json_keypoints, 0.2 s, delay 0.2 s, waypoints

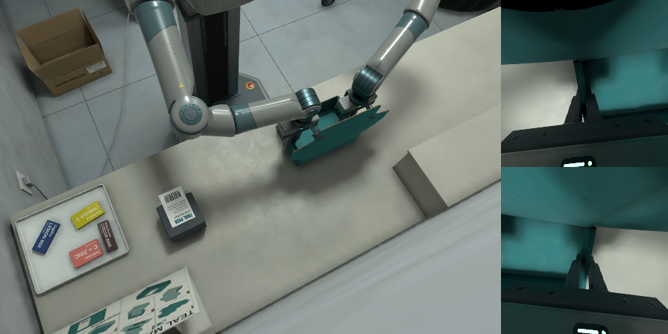R 545 26 886, 0 -7 -100, 2 -100 7, 16. L 543 260 865, 1 0 -100, 2 -100 0, 9. Base. Camera 971 -382 2084, -31 19 -93, 42 91 5
{"right": {"points": [544.7, 34.2, 1005.7, 545.0, 44.2, 884.7, 545.6, 8.2, 887.1]}, "left": {"points": [542.0, 259.7, 984.9, 543.2, 245.2, 864.9, 542.7, 274.3, 864.9]}, "base": [0.0, 0.0, 0.000]}

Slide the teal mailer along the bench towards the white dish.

{"right": {"points": [545.2, 30.7, 983.1, 545.1, 40.5, 862.6, 545.6, 11.0, 863.8]}, "left": {"points": [541.2, 261.7, 977.9, 541.8, 247.9, 857.9, 541.3, 275.7, 858.0]}}
